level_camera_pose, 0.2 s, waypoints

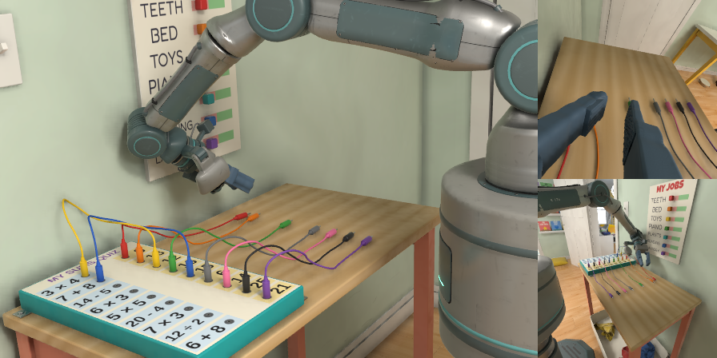R -72 428 1410, 71 57 42, 55 -7 -83, 28. Base. Camera 535, -2 29 96, 100 5 0
R482607603571557542555493417028 B500500500

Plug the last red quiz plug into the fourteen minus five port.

R481613610567549555566493425028
